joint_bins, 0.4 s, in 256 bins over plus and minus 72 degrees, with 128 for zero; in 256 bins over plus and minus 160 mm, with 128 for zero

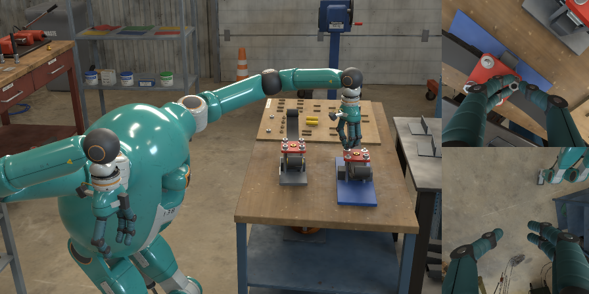R joints 115 136 -63 122 121 -108 -71, 267 -460 233, 0 0 -100, 0 100 0, 40, tips 0 -29 145, 12 28 146, -12 28 146. L joints 102 85 -63 71 -84 100 152, 563 466 131, 0 0 -100, -77 64 0, 6, tips 0 13 145, 12 -9 147, -12 -12 146. Torso joints 383. Base. Camera 896 -1214 886, -40 82 -41, 91 42 -4

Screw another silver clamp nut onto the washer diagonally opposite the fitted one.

128 128 128 128 128 128 128 82 128 128 128 128 128 128 128 128 128 126 127 131 127 126 129 51 0 128 128 128 128 128 128 128 128 128 128 128 128 128
